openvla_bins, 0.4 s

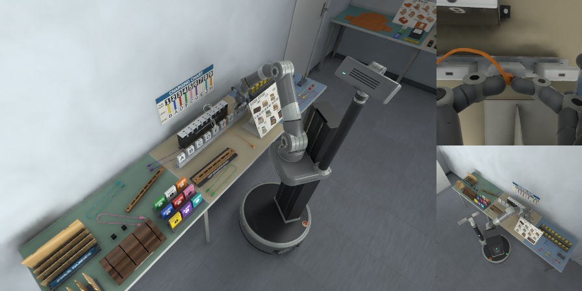R 153 -307 1979, -16 46 87, 68 -59 44, 5, tips 0 -17 158, 30 95 176, 0 12 160, -30 94 176. Base. Camera 1442, 0 -65 -76

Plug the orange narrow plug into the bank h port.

128 132 133 128 128 128 0 128 128 128 128 128 128 128 128 128 128 128 128 128 128 128
